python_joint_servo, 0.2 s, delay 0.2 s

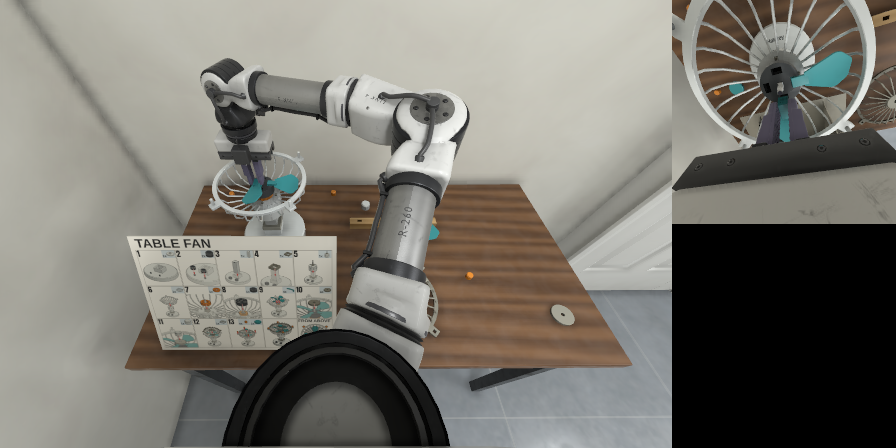R joints 27 106 -92 94 -74 87 69, 735 195 258, -1 0 -100, -3 -100 0, 13. Torso joints 671. Base. Head 0 52. Camera 245 0 696, 62 0 -78, 0 -100 0
arm.servo_j([0.463, 1.849, -1.601, 1.647, -1.290, 1.526, 1.204])
arm.gripper.move(0.013)
torso.move(0.671)
base.move(0.000, 0.000, 0.000)
head.move(-0.001, 0.900)

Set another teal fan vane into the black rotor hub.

arm.servo_j([0.464, 1.828, -1.611, 1.642, -1.293, 1.518, 1.179])
arm.gripper.move(0.000)
head.move(-0.003, 0.898)
